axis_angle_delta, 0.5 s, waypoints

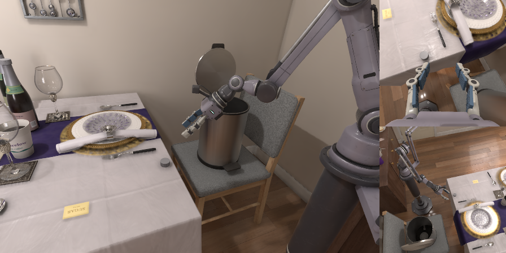R 521 10 113, 61 26 -75, 40 -92 1, 62. Camera 271 641 504, 31 -81 -49, -92 -38 6

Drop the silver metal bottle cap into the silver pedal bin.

position: 1.9 8.3 -3.8; rotation: 0.02 -0.01 1.00 9.4
